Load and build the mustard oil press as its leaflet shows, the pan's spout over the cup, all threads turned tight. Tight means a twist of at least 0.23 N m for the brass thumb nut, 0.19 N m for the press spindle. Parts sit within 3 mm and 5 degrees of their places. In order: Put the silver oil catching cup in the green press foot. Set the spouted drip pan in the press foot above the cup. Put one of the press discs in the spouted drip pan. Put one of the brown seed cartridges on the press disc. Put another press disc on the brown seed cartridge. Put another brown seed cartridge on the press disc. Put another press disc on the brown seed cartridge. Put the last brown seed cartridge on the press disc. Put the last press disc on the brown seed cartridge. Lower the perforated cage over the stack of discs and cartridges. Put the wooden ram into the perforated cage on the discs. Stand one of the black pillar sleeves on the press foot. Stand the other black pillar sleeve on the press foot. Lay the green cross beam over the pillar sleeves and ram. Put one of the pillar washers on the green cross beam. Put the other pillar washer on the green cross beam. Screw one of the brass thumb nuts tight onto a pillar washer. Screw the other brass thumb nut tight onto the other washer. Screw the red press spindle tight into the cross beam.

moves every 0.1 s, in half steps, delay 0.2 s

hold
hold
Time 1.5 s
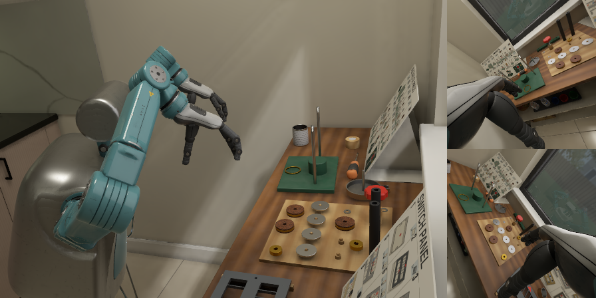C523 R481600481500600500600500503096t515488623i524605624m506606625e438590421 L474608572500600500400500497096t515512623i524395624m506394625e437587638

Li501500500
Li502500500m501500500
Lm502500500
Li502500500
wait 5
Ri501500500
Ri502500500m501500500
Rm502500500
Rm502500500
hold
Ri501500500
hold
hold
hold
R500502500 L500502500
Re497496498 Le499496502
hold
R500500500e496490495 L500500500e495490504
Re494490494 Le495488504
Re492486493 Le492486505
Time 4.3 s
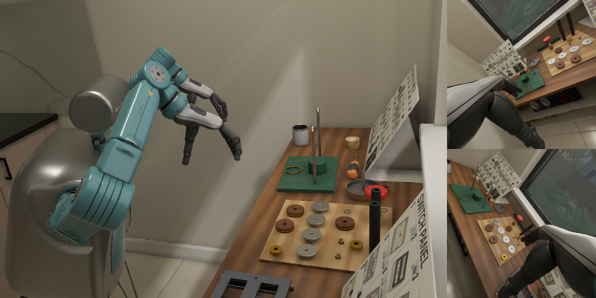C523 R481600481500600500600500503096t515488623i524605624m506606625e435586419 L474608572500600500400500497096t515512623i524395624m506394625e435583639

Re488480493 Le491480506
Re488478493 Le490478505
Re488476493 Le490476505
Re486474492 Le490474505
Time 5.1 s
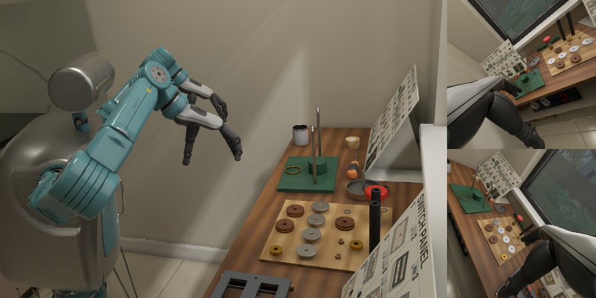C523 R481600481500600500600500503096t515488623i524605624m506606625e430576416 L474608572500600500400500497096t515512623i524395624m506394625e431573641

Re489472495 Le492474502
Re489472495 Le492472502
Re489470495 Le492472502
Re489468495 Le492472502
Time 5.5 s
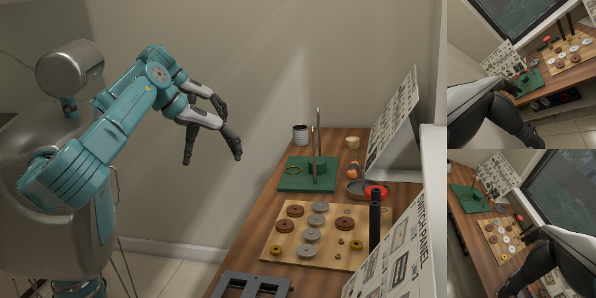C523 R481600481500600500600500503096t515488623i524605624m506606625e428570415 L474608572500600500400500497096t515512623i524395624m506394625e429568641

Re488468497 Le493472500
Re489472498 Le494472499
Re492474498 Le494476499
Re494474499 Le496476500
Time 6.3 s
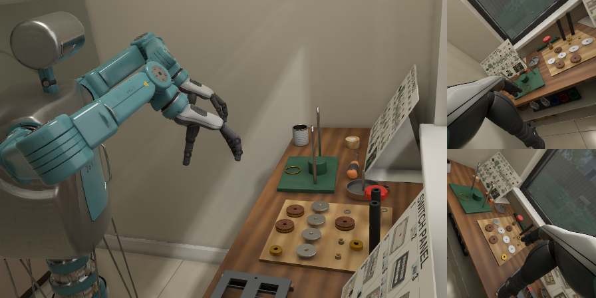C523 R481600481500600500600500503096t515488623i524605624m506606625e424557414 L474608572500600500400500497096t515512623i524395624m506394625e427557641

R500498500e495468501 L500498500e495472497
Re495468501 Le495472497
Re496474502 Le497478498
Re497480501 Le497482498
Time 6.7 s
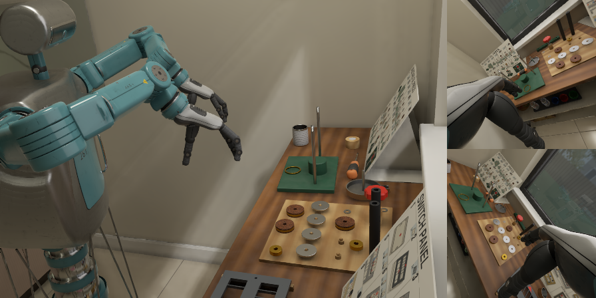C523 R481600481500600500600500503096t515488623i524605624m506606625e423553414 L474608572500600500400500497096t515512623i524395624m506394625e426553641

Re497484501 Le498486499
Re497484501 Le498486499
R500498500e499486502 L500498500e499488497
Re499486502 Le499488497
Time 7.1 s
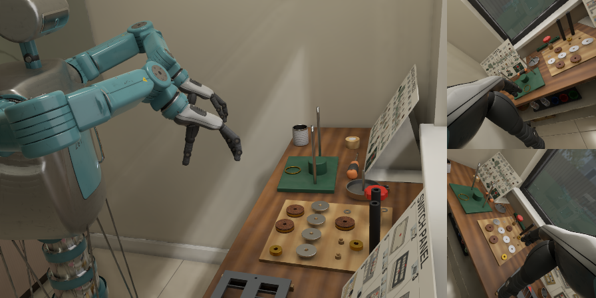C523 R481600481500600500600500503096t515488623i524605624m506606625e422548415 L474608572500600500400500497096t515512623i524395624m506394625e426549640

hold
Re498494499 Le498494499
R500498500 L500498500
hold
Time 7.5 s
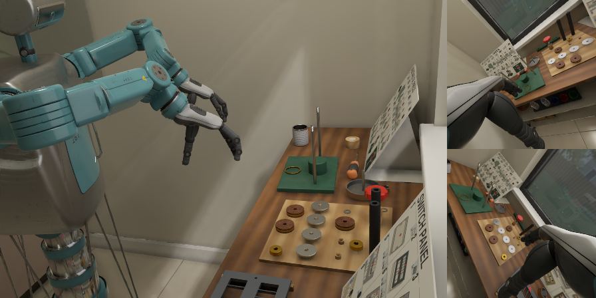C523 R481600481500600500600500503096t515488623i524605624m506606625e422546415 L474608572500600500400500497096t515512623i524395624m506394625e426546639

Re500500500 Le500500500
hold
hold
hold
L513488501
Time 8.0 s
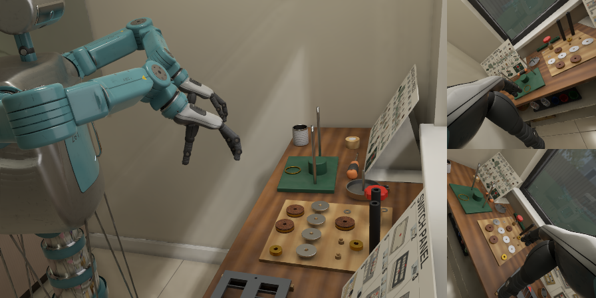C523 R481600481500600500600500503096t515488623i524605624m506606625e422545415 L474608572500600500400500497096t515512623i524395624m506394625e425546639

L529474502
L548458501
L557450502
L563448503
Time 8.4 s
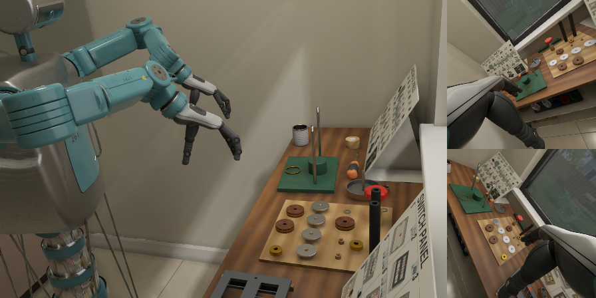C523 R481600481500600500600500503096t515488623i524605624m506606625e422545415 L479603572500600500400500497096t515512623i524395624m506394625e426544638

L562452502
L550464502e510482480
L535478500
L518492501
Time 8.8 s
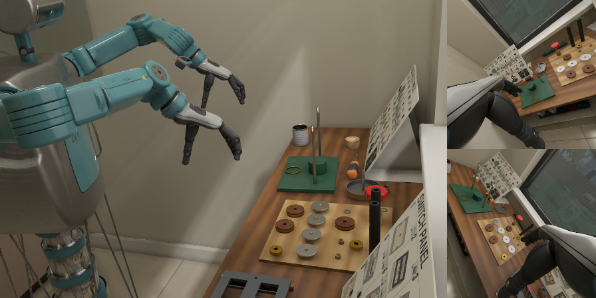C523 R481600481500600500600500503096t515488623i524605624m506606625e422545415 L491594572499600500400499497096t515512623i524395624m506394625e428541634

hold
hold
hold
hold
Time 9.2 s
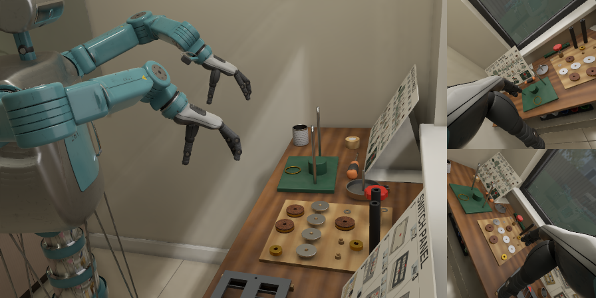C523 R481600481500600500600500503096t515488623i524605624m506606625e422545415 L494593572500600500400500497096t515512623i524395624m506394625e429540633

B504503499
B511508497
B520514495
B528519493
B535523491
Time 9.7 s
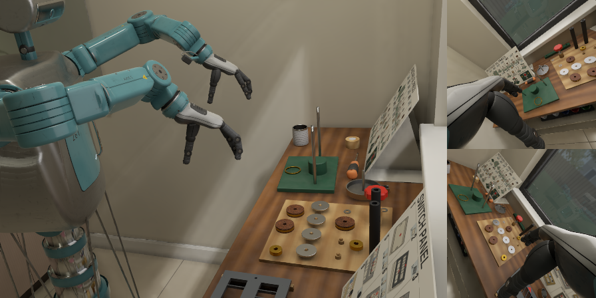C523 R482600481500600500600500503096t515488623i524605624m506606625e424545416 L495593573500600500400500497096t515512623i524395624m506394625e431540634

B541528490
B547531489
B551534488
B554536487
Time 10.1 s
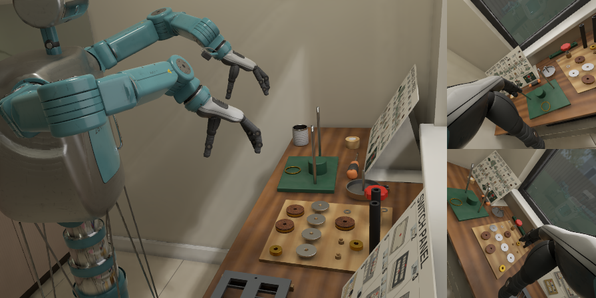C523 R498600490500600500600500500096t515488623i524605624m506606625e439545428 L514593581500600500400500500096t515512623i524395624m506394625e454540646

B555538486
B556538486
R500500500 B556537486
B554536486
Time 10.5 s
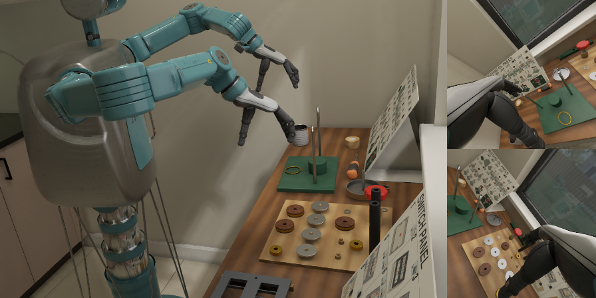C523 R517600500500600500600500496096t515488623i524605624m506606625e454545438 L536593590500600500400500504096t515512623i524395624m506394625e475540655

B551534487
B547531488
L498498499 B542528490
B535524491
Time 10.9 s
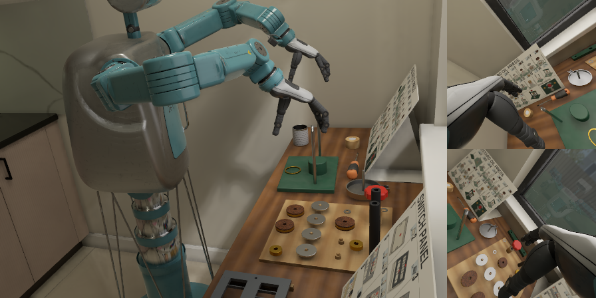C523 R539600510500600500600500492096t515488623i524605624m506606625e473545451 L562593599500600500400500508096t515512623i524395624m506394625e504540667

B528520493
B521515495
B513509497
B505503498
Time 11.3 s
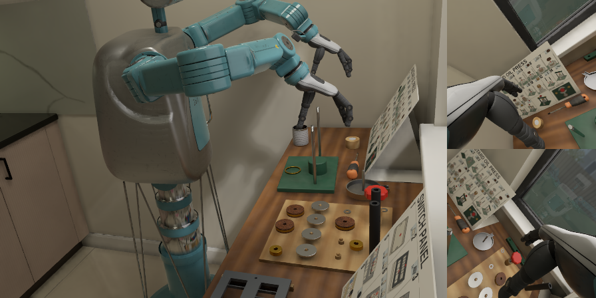C523 R554600516500600500599500489096t515488623i524605624m506606625e486545459 L580593605500600500401500511096t515512623i524395624m506394625e523540674

hold
hold
hold
hold
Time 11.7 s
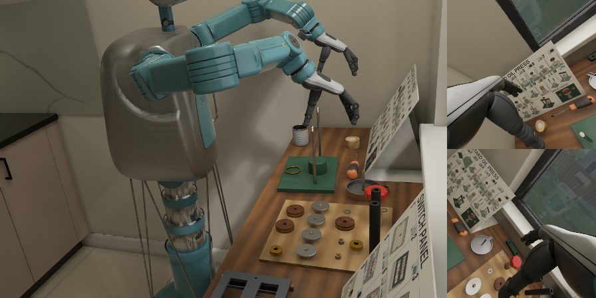C523 R557600517500600500599500489096t515488623i524605624m506606625e489545460 L583593605500600500401500511096t515512623i524395624m506394625e527540675

hold
hold
R493508481500506500500t500502501i500494501m500497500 L495510509500498500500
R486516461500514500500t500508501i500489501m500492500 L492522516500494500500
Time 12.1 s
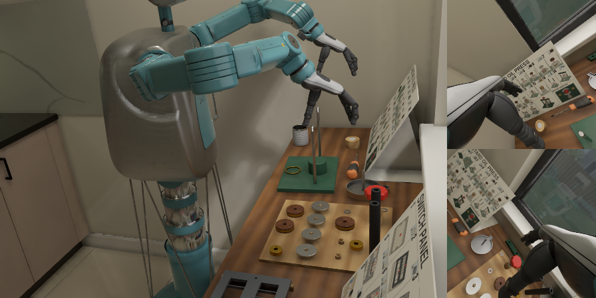C523 R557600517500600500599500489096t515488623i524605624m506606625e489545460 L583593606500600500401500511096t515512623i524395624m506394625e527540675

R478526440500522500500t500512501i500486501m500488500 L490536520500492500500
R471534424500528500500t500513501i500488500m500488500 L490542517500490500500
R469538413500532500500t500510501i500489500m500488500 L493542512500492500500
R469540409500534500500t500505499i500496500m500488500 L497532505500494500500
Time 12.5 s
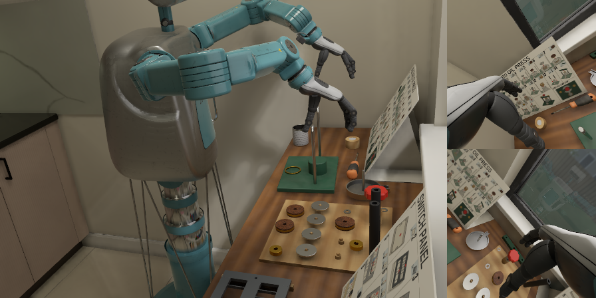C523 R554604508500600500597500478085t515495624i524593626m506597625e482549455 L581598609500600500400500507096t515512623i524395624m506394625e527543678

R467540408499534502500t500502498i500496500m500495500e443522475
R466540409499534502500t500507499i500497500m500495500e444522480 L500506500
R466538409500534500500t500503500e443520482
R467540408498534499500t501516500i499490500m500490499 L500500500
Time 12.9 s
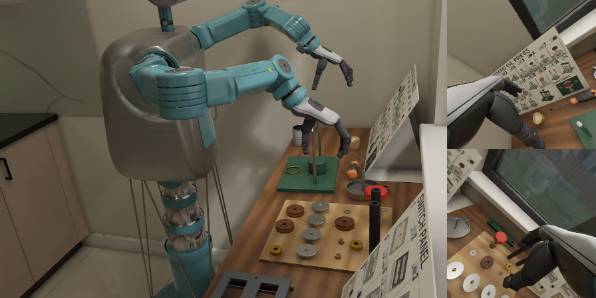C523 R547612489500600500589500455066t515504625i524585626m506586625e470554450 L581604610500600500400500503096t515512623i524395624m506394625e527545678

R467540408498534499500t500502500i500499500m500498500
R466542409499534502500t500510499i500495499m500495499
R467540408500534500500t499497500i500504500m500503501
R467538408500534500500m500502500
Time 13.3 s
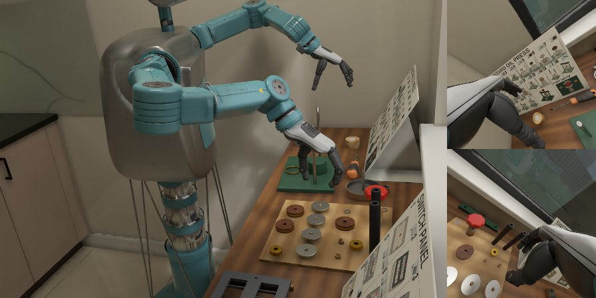C523 R540620470500600500576500435051t516514625i523579626m506580625e458559447 L581604610500600500400500503096t515512623i524395624m506394625e527545678

R467540408500534500500
R468540410498534499500
R466540409497534501500
R466538409499532502500
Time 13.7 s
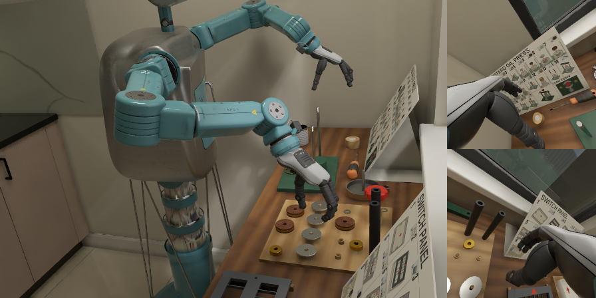C523 R534627453500600501560501420055t515512625i523582626m506582625e452561447 L581604610500600500400500503096t515512623i524395624m506394625e527545678

R467540408500532500500
R469540409500534500500
R468538410498534499500
R469536416498534499500
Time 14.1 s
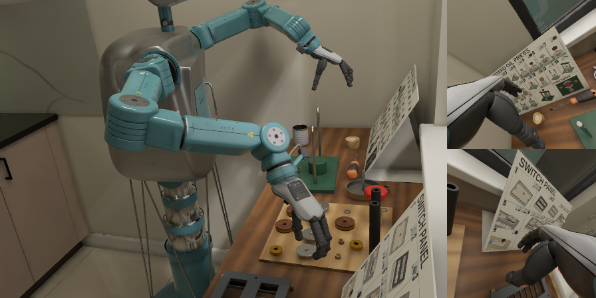C523 R526637432500600501537501407055t515512625i523582626m506582625e449563447 L581604610500600500400500503096t515512623i524395624m506394625e527545678

R472532427498536499500
R479528438500536500500
R483522447500536500500e535498500
R483522450497536501500e537502504
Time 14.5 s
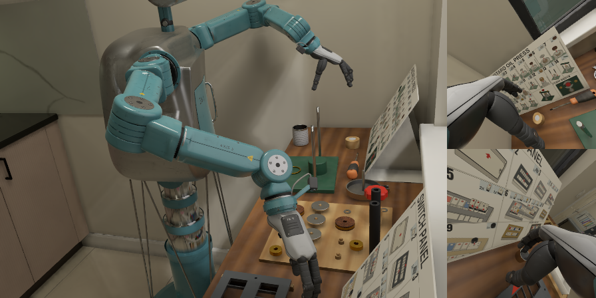C523 R520644415500600500512500401055t515512625i523582626m506582625e452563447 L581604610500600500400500503096t515512623i524395624m506394625e527545678

R480526441497524501500
R473536432
R479532443500502500500
R486526461
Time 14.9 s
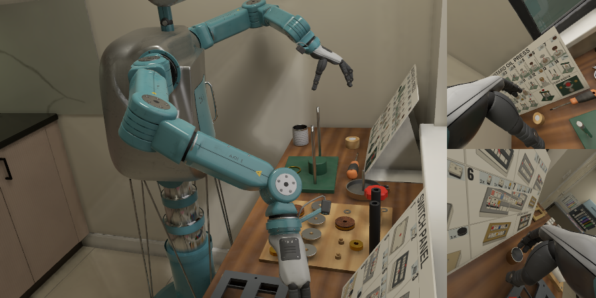C523 R516649406500600500492500400055t515512625i523582626m506582625e457564447 L581604610500600500400500503096t515512623i524395624m506394625e527545678

R494514482
hold
R500500500
hold
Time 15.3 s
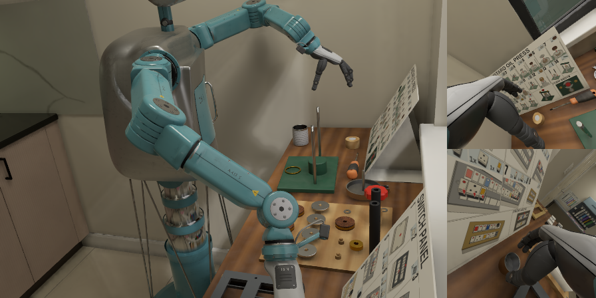C523 R513654397500600500491500400055t515512625i523582626m506582625e460566448 L581604610500600500400500503096t515512623i524395624m506394625e527545678

hold
R499512497t500501500
R499526495t501511499i500495500m500495500
R499534495t500502500i500498500m500498500
R499532497t501509499i500496500m500496500
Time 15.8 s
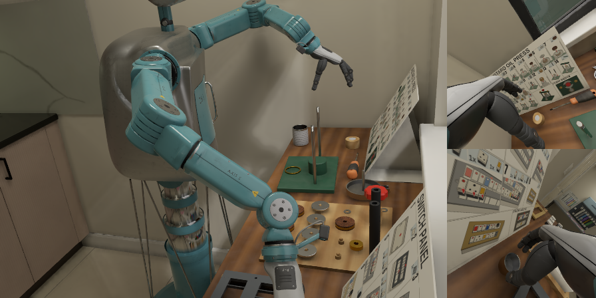C523 R513656396500600500491500400055t515512625i523582626m506582625e461567448 L581604610500600500400500503096t515512623i524395624m506394625e527545678

R500526500t500497500i500499500m501500500
R500518500
R500510500m500501500
R500504500
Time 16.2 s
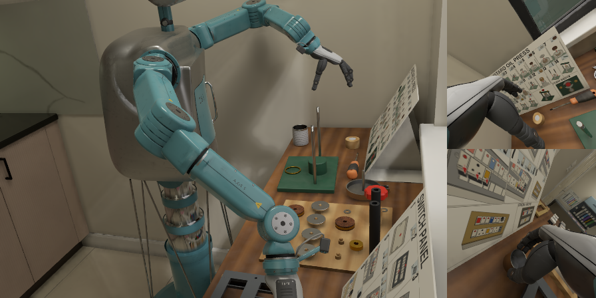C523 R513662396500600500491500400045t516518624i523579626m506578625e465569449 L581604610500600500400500503096t515512623i524395624m506394625e527545678

hold
hold
Rt500503500i500497500m500497500
Rt500505500i500494500m500495500
Rt500505500
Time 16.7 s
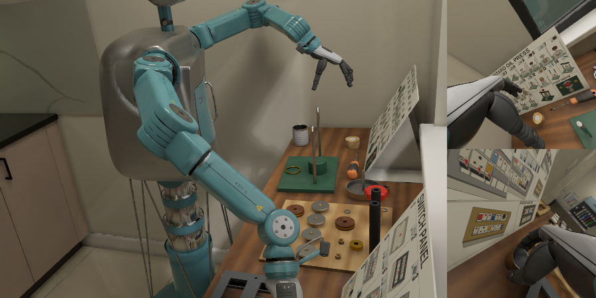C523 R513663396500600500491500400048t515515624i523578626m506579625e465570449 L581604610500600500400500503096t515512623i524395624m506394625e527545678

Rt500505500i500494500m500495500
Rt500504500i500494500m500495500
Rt499500500i500498500m501500500
Rt500505499i500497499m500499499
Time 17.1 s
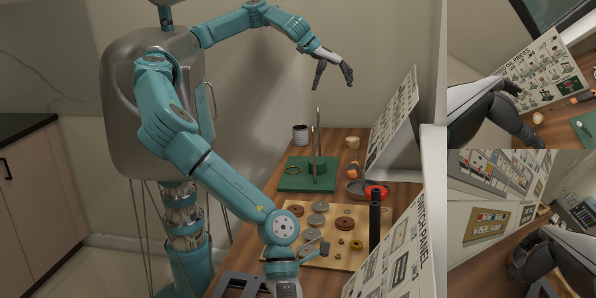C523 R513663396500600500491500400039t515519625i524572626m506573625e465570449 L581604610500600500400500503096t515512623i524395624m506394625e527545678

R500498500t501511498i500496499m500497499
R500488500t501515497i499494498m499495498
R500472500t501513498
R500450500500498500500t501513498i499492499m500493499
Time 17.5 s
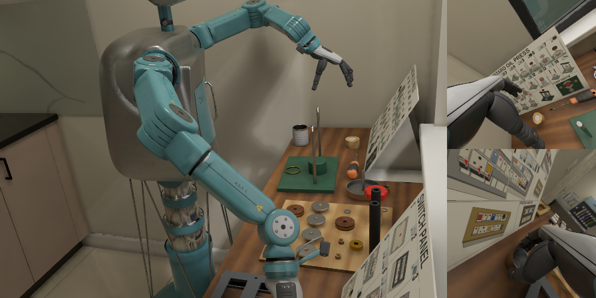C523 R513662396500600500491500400038t515520624i524572626m506573625e464569449 L581604610500600500400500503096t515512623i524395624m506394625e527545678

R501434503500496500500i499492499
R506434520500496500500
R513442543500494500500
R522458572500492500500
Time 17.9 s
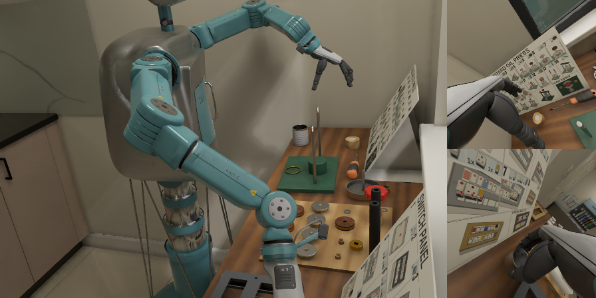C523 R513650397500600500493500400037t515520624i524572626m506573625e457565447 L581604610500600500400500503096t515512623i524395624m506394625e527545678

R526472593500490500500
R528486604502490501500
R529492606502492501500
R531498608502492501500
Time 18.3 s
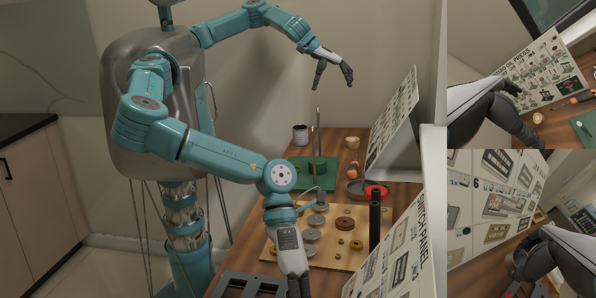C523 R518643412500600499499499400037t515520624i524571626m506573625e453563447 L581604610500600500400500503096t515512623i524395624m506394625e527545678

R531500608502492501500
R528502608502492501500
R528500608500492500500
R525500609500494500500e553500509
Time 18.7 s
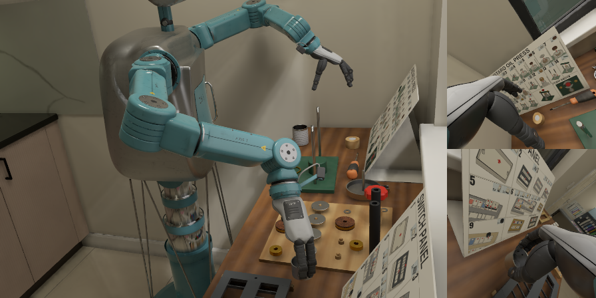C523 R525643437500600500505500400037t515520624i524571626m506573625e458564448 L581604610500600500400500503096t515512623i524395624m506394625e527545678

R523500608502494501500e560500513
R521500609502492501500e564504518
R518502609502492501500e568506523
R515502610500492500500e571508526
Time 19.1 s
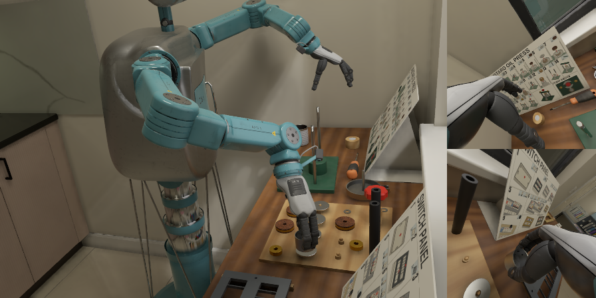C523 R530643459500600500510500401037t515520624i524571626m506573625e470565450 L581604610500600500400500503096t515512623i524395624m506394625e527545678

R515500610500492500500e574510533
R512500611502492501500e575512538
R510500611502492501500e577512547
R508500610500492500500
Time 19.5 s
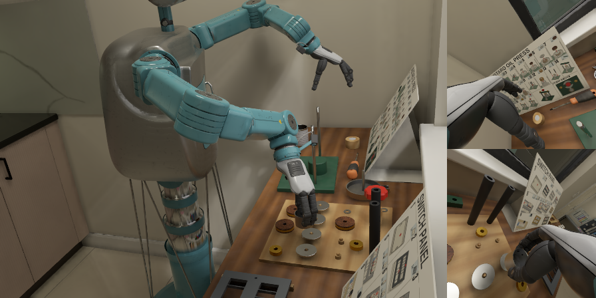C523 R533643482500600500516500401037t515520624i524571626m506573625e486567457 L581604610500600500400500503096t515512623i524395624m506394625e527545678

R508500610500492500500t502514497m500494498
R508500610502492501500
R508500610502492501500e568518574
R508500610502492501500e564516579
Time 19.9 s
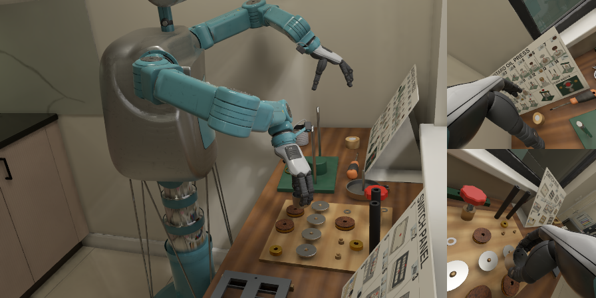C523 R534643502500600499521499402037t516520624i524571626m506573625e497570465 L581604610500600500400500503096t515512623i524395624m506394625e527545678

R508500610500492500500e560518586
R507500612500492500500e558508594
R507500612502492501500e554492600
R508500610502492501500e548478606
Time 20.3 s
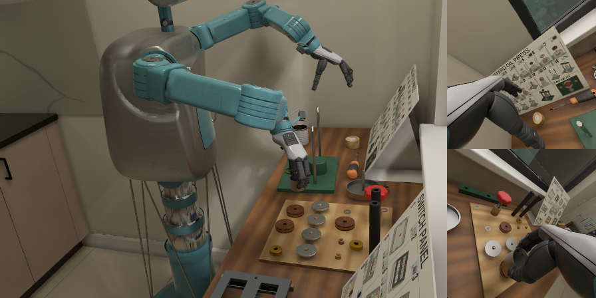C523 R536643528500600500527500404037t516520624i524571626m506573625e514574487 L581604610500600500400500503096t515512623i524395624m506394625e527545678

R508500610501492498500e537484604
R508500610501490498500
R506502609500490500500
R506508609500488500500
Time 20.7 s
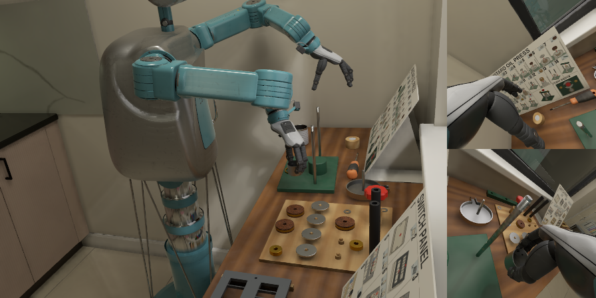C523 R538643551500600500533500406037t516520624i524571626m506573625e522572509 L581604610500600500400500503096t515512623i524395624m506394625e527545678

R507516607501488498500e492550591
R506532597503490499500e478576578
R505546580e469582570
R504550551501496498500e471566548
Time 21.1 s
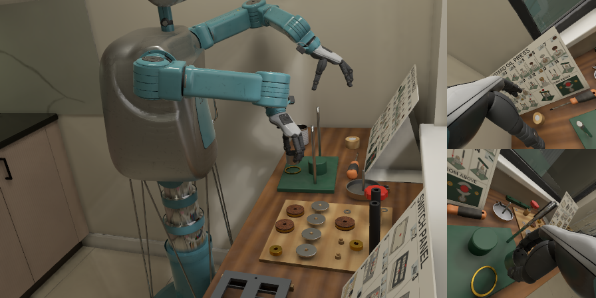C523 R539647573500600500540500408037t516520624i524571626m506573625e521582528 L581604610500600500400500503096t515512623i524395624m506394625e527545678

R503544523e477550523
R501528505501498498500e485528505
Re494510499
hold
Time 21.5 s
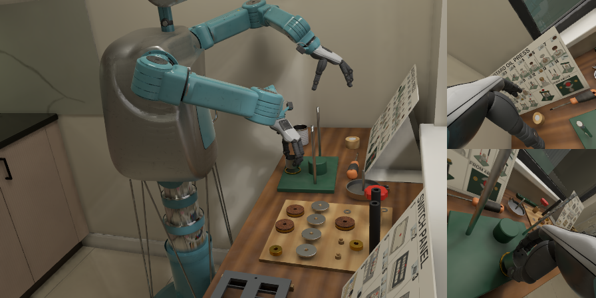C523 R540655580500600500541500409037t516520624i524571626m506573625e516592535 L581604610500600500400500503096t515512623i524395624m506394625e527545678

Rt500513497
hold
hold
hold
hold
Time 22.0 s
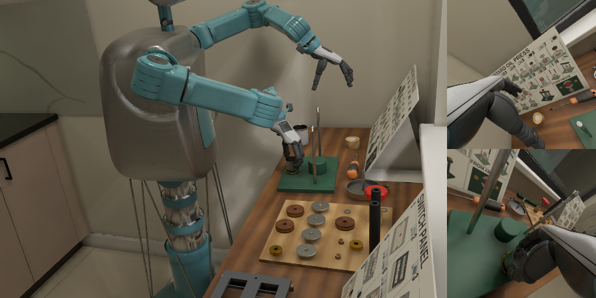C523 R540655580500600500542500409037t516520624i524571626m506572625e516592535 L581604610500600500400500503096t515512623i524395624m506394625e527545678

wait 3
R500504500
R499510502e493514503
R499514502e489522503
R499514502e490520501
hold
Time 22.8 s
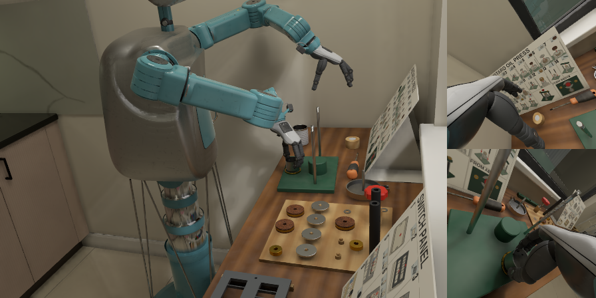C523 R540657580500600500542500409037t516520624i524571626m506572625e515594535 L581604610500600500400500503096t515512623i524395624m506394625e527545678

hold
R500506500
hold
hold
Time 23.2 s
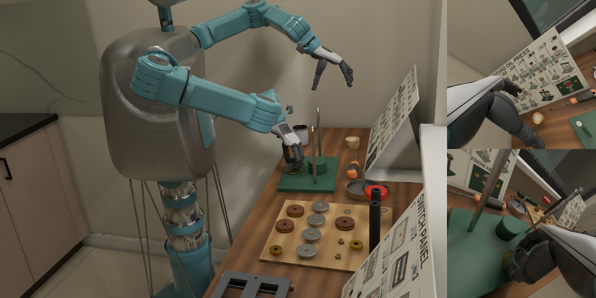C523 R540658581500600500542500409037t515521624i524571626m506573625e514595535 L581604610500600500400500503096t515512623i524395624m506394625e527545678

R500496500
R500486500
R500486500
hold
hold
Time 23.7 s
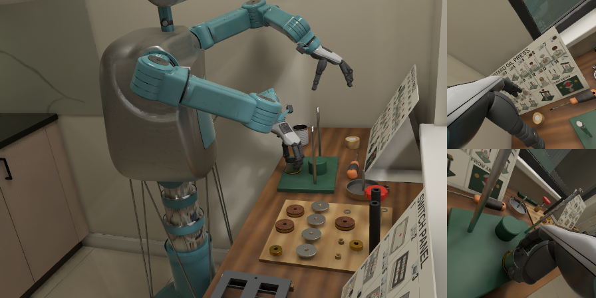C523 R540656580500600500542500409037t515520624i524571626m506573625e515595535 L581604610500600500400500503096t515512623i524395624m506394625e527545678

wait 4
R500504500497500501500
R501508503
R501512503497500501500
R500514500
